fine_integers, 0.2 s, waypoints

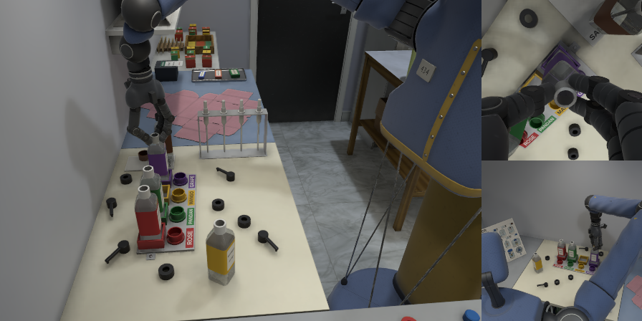R 847 -279 178, -5 -1 -100, -87 -48 5, 13, tips 0 -18 175, 15 17 177, -15 18 177. Base. Camera 848 684 710, -22 -80 -55, -96 26 0
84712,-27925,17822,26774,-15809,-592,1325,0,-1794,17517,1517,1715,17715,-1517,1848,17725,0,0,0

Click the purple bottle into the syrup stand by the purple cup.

84616,-27877,16598,26779,-15811,-607,58,0,805,16218,1517,-353,16753,-1517,-312,16762,-2,0,-3
